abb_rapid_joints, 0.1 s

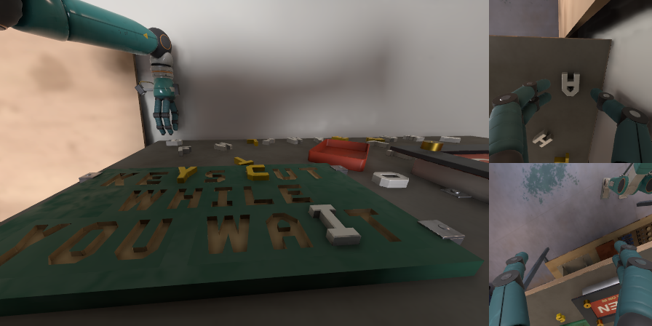R joints 110 137 -78 123 111 -92 -78, 287 -495 155, 0 -1 -100, 0 100 -1, 126, tips 0 -75 146, 12 74 147, -12 74 147. L joints 98 72 -64 57 -89 92 31, 618 446 57, 1 0 -100, 92 39 0, 60, tips 0 40 146, 12 -38 146, -12 -37 147. Torso joints 388. Base. Camera 184 31 133, 88 32 -34, 34 -94 0
T_ROB_R: MoveAbsJ [109.8,136.8,-78.2,122.9,110.9,-92.0,-77.9], vmax, fine, tool0;
T_ROB_R: g_MoveTo 126.1;
T_ROB_R: Set_thumb [0.0,-74.9,145.6];
T_ROB_R: Set_index [11.5,73.7,146.7];
T_ROB_R: Set_middle [-11.5,73.7,146.7];
T_ROB_L: MoveAbsJ [98.0,71.8,-64.3,57.2,-89.0,92.1,31.1], vmax, fine, tool0;
T_ROB_L: g_MoveTo 60.3;
T_ROB_L: Set_thumb [0.0,39.5,145.5];
T_ROB_L: Set_index [11.5,-38.3,146.4];
T_ROB_L: Set_middle [-11.5,-37.4,146.6];
Set_torso [388.4];
Set_base [0.0,0.0,0.0];

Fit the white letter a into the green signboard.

T_ROB_R: Set_index [11.5,73.6,146.8];
T_ROB_R: Set_middle [-11.5,73.6,146.8];
T_ROB_L: MoveAbsJ [97.5,71.7,-64.4,57.3,-89.0,91.6,31.1], vmax, fine, tool0;
T_ROB_L: g_MoveTo 54.1;
T_ROB_L: Set_thumb [0.0,34.5,145.5];
T_ROB_L: Set_index [11.5,-33.3,146.4];
T_ROB_L: Set_middle [-11.5,-32.4,146.6];
Set_base [0.1,-0.1,0.0];
